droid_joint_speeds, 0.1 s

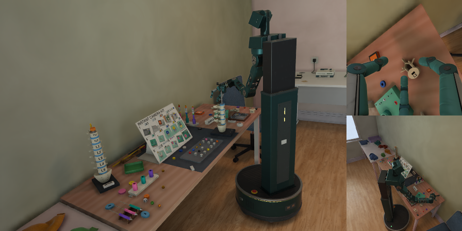R joints 7 26 81 67 -77 106, 613 100 101, 32 44 -84, -31 -79 -53, 64, tips 0 -50 152, 40 23 152, -22 13 152. Torso joints 612. Base. Camera -1539 1273 841, 89 -30 -33, -35 -93 -12

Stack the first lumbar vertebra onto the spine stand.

[-0.03, -0.21, -0.19, 0.09, 0.13, -0.38, 0.56, 0.000, 0.000, 0.000, 0.000, 0.000, 0.000, 0.000, 0.000, 0.000, 0.000, 0.000, 0.000, 0.00]
